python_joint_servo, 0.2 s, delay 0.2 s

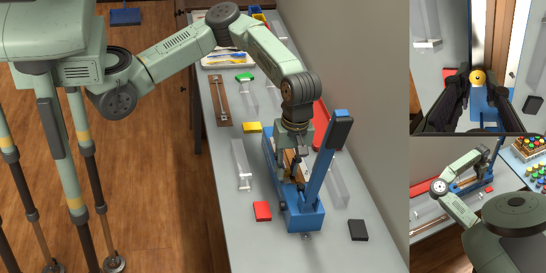R joints -26 109 84 102 70 91 12, 657 -226 101, 0 0 -100, 100 1 0, 23. Torso joints 585. Base. Camera 354 -1019 921, 9 75 -66, 99 -11 1
arm.servo_j([-0.456, 1.907, 1.470, 1.783, 1.220, 1.594, 0.216])
arm.gripper.move(0.023)
torso.move(0.585)
base.move(0.000, 0.000, 0.000)

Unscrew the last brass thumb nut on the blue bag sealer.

arm.servo_j([-0.458, 1.926, 1.482, 1.784, 1.205, 1.577, -0.724])
arm.gripper.move(0.014)
